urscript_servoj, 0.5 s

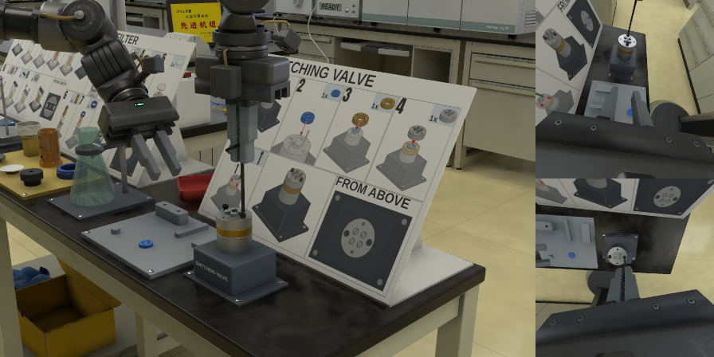R joints 95 1 -113 66 -71 14 -51, 600 -69 189, 0 0 -100, 44 -90 0, 3. L joints 53 33 -62 78 -57 10 -144, 570 112 123, 7 -78 -62, -100 -9 0, 24. Torso joints 835. Base. Camera 194 -764 423, 51 80 -32, 84 -54 0
servoj([1.6542, 0.0253, -1.9754, 1.1497, -1.2306, 0.2361, -0.8823]) # right
rq_move(247) # right
servoj([0.9171, 0.5820, -1.0763, 1.3649, -0.9861, 0.1790, -2.5202]) # left
rq_move(199) # left
set_torso([0.835])
set_base([0.000, 0.000, 0.0000])

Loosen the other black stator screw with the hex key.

servoj([1.6483, 0.0247, -1.9596, 1.1394, -1.2475, 0.2326, 0.2490]) # right
rq_move(255) # right
servoj([0.9178, 0.5827, -1.0753, 1.3659, -0.9870, 0.1789, -2.5195]) # left
set_base([0.000, 0.000, -0.0001])
